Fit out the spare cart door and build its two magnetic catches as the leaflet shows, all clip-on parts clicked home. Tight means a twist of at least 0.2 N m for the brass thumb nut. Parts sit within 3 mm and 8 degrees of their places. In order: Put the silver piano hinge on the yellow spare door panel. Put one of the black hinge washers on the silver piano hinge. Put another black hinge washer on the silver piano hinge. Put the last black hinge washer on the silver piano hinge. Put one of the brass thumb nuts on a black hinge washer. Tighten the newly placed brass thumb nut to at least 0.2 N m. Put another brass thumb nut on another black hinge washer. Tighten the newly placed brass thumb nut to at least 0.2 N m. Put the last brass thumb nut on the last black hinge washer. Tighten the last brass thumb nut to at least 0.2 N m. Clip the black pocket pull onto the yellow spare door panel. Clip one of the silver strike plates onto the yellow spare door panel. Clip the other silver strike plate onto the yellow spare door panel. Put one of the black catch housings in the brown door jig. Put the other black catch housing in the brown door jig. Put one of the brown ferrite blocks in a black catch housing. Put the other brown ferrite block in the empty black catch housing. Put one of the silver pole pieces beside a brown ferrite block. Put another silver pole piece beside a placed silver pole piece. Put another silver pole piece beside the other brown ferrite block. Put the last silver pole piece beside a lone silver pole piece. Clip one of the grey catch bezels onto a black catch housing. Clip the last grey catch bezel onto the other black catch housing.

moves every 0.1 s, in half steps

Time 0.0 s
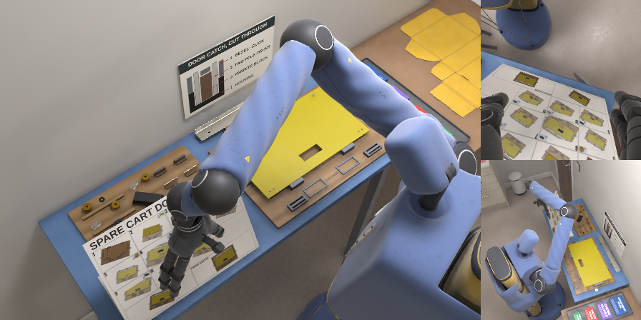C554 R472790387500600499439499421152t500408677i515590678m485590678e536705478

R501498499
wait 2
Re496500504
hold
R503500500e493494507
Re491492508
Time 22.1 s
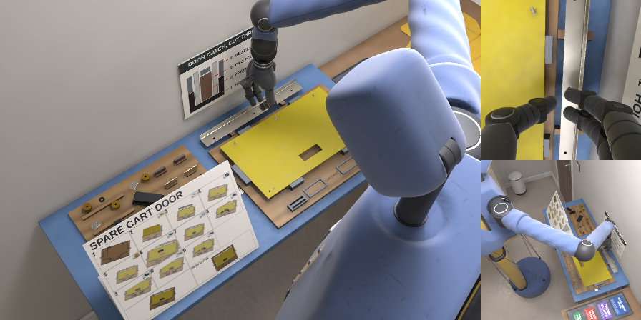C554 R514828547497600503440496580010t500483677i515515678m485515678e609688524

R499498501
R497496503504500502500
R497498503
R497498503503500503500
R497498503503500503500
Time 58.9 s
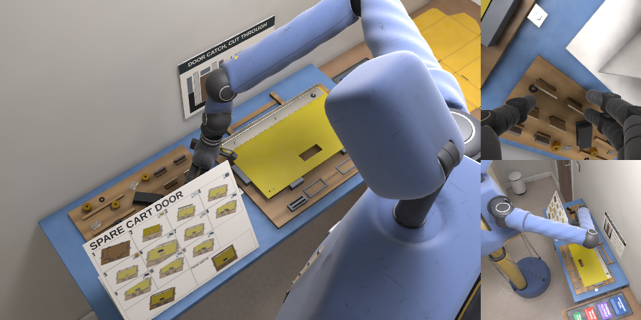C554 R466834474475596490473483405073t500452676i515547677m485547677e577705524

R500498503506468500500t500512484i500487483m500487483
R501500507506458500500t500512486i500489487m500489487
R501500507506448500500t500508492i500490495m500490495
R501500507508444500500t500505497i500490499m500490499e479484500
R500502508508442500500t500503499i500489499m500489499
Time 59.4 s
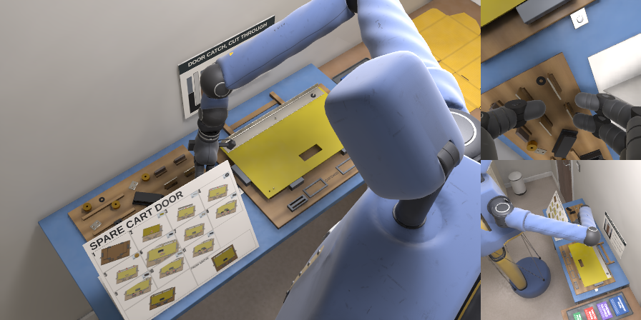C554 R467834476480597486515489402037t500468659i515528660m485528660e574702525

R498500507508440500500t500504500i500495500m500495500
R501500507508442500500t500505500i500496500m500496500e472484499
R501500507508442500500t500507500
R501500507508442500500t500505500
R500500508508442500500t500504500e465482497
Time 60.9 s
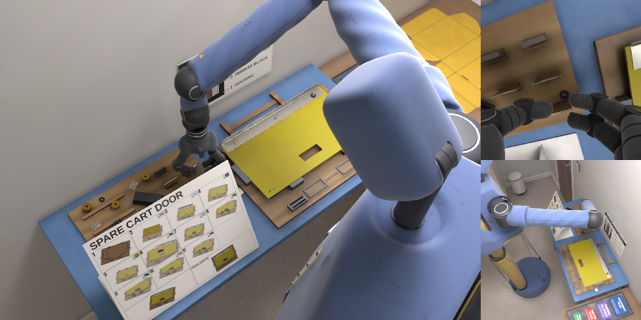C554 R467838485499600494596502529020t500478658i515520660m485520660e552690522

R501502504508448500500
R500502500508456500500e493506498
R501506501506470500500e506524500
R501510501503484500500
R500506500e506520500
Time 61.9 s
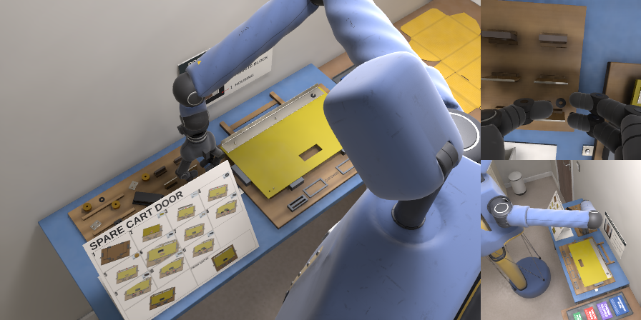C554 R467843486500600500579500561020t500478658i515520660m485520660e549693521

R502530496
R500524497
R500518497
R502512496
R502506496
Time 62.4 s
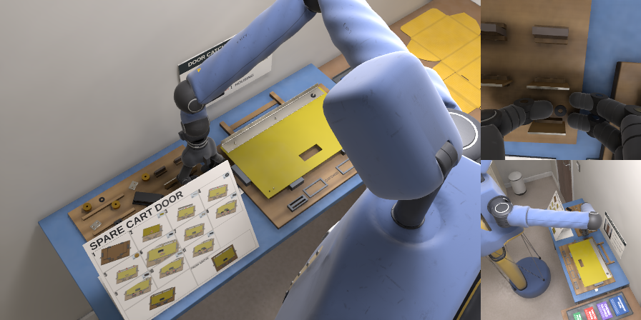C554 R467849486500600500579500561020t500478658i515520660m485520660e548698520

hold
hold
Rt500505500i500495500m500495500
hold
Rt500505500
Rt500503500i500495500m500495500
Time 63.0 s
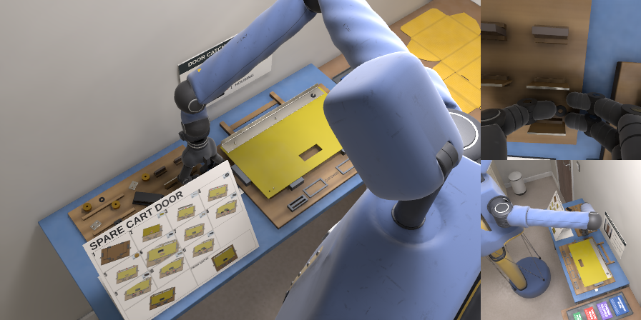C554 R467849486500600500579500561011t500483658i515516660m485516660e548698520

Rt500503500m500496500
Rt500498500i500496500m500501500
Rt500498500i500495500m500501500
hold
Ri500496501
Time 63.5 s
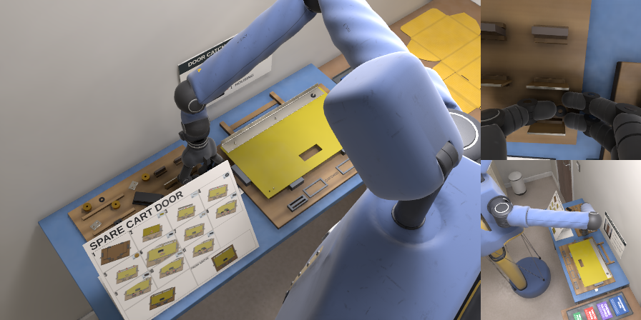C554 R467849486500600500579500561008t500482658i515510660m485515660e548698520

Rt500501500i500501500m500499500
Rt500504499i500500499m500498499
Ri500500499m500497499
R500492497
R500482497
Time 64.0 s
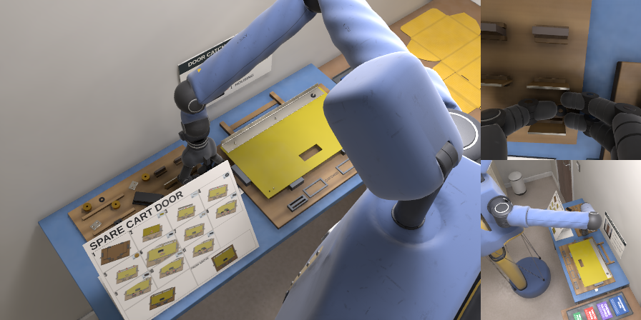C554 R467849486500600500579500561006t500483658i515509659m485515660e548698521

R500472497i500499500m500496499
R500466497
R500472497
hold
hold
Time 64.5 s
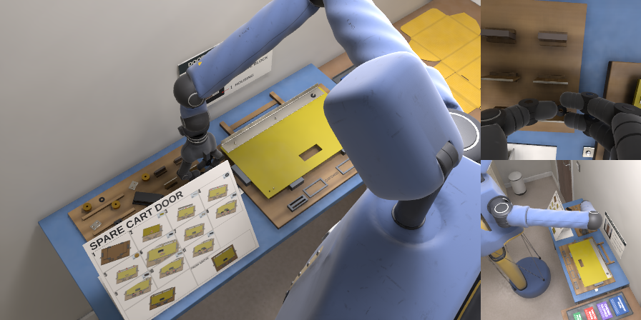C554 R467843486500600500579500561005t500484658i515508659m485515661e550695521

hold
hold
R501478499
R504460502500504500500
R512456511500516500500
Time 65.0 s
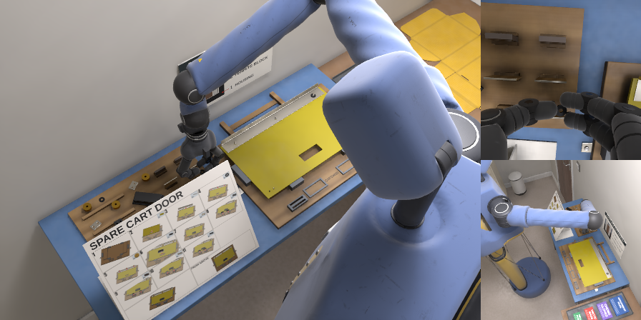C554 R468838487500600500580501560005t500484658i515508659m485515661e552692522

R522460518501528499500
R527470524501542499500e541490509
R531484529500554500500e542500508
R534494532500560500500e548508508
R535498533501560499500e551510508
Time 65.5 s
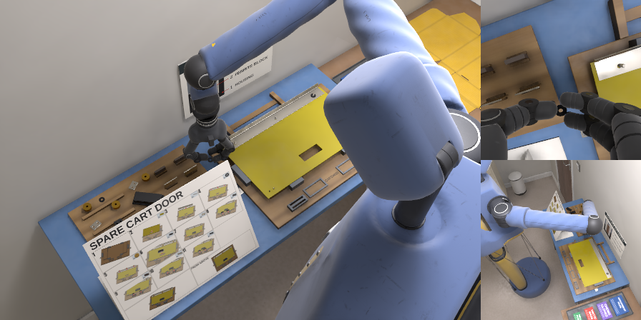C554 R475833494500600500598500521005t500484658i515508659m485515661e563690524

R536496534501560499500e552510507
R538496533501560499500i500499500m500495497e551510506
R539498535501560499500e549512504
R538498533503558500500e548512503
R538498533501558501500e551506503
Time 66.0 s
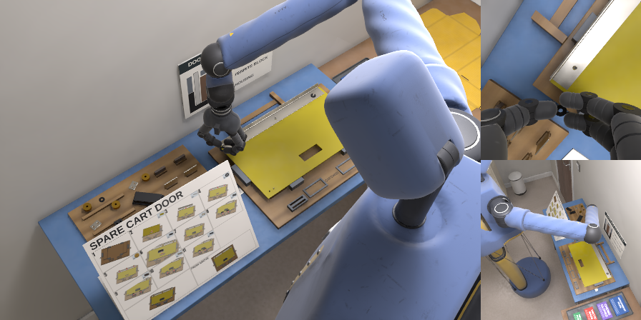C554 R486833505500600500593500464005t500484658i515507659m485515660e577693526

R536496534500560500500
R536496534501560499500
R536496535501558499500
R539498535500560500500
R538498533500560500500
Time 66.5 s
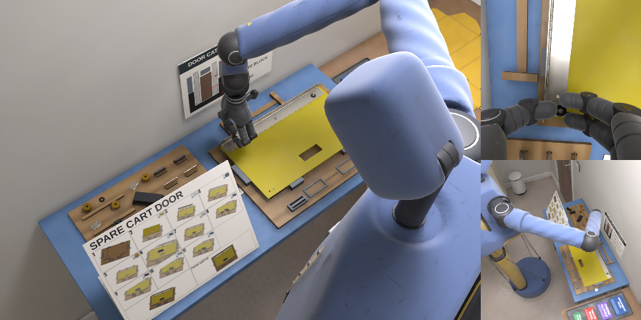C554 R496833515500600500558500419005t500483658i515507659m485515660e591694526

R538498533503560500500e541502498
R536496535503558500500
R536496535500558500500
R539496535500560500500
R539498535501560499500
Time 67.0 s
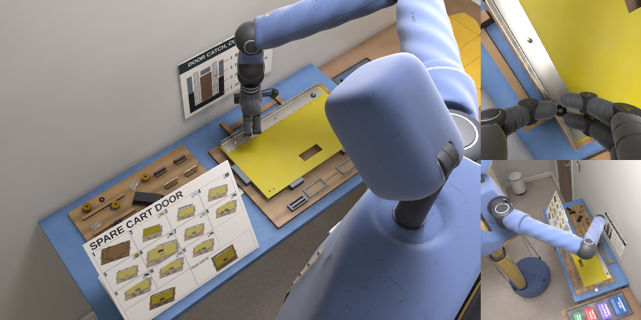C554 R507833526500600500504500400005t500483658i515507659m485515660e603695525

R536498534501560499500
R536498535500560500500e533500495
R536496534501560501500
R538496533503558500500
R538496533501558499500
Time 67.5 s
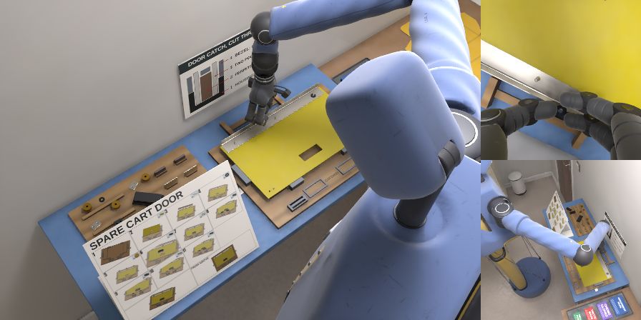C554 R517833536500600500449500414005t500483658i515507659m485515660e613696523

R535496530500554500500
R528498526500546500500
R520504517501532499500
R510510508501516499500
R504506502500506500500
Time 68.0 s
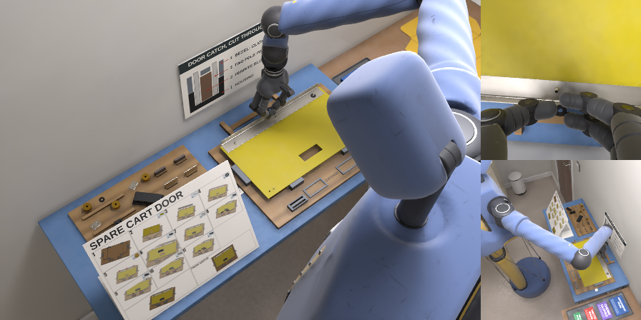C554 R524834543500600500421500439005t500483658i515507659m485515660e617698522

hold
R500496497
hold
R502496496
R512498489
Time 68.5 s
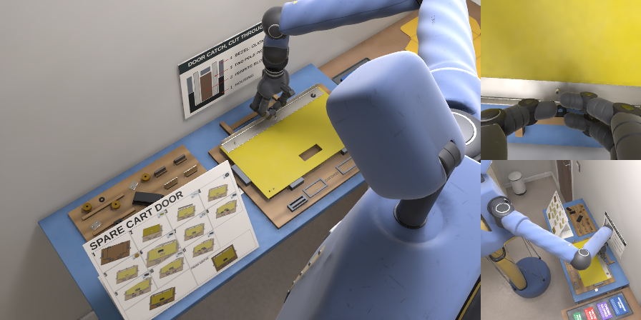C554 R524835543500600499421500439005t500483658i515507659m485515660e618698522

R521500481e516494497
R522508480501500501500
R516516485
R510518491
R502514496
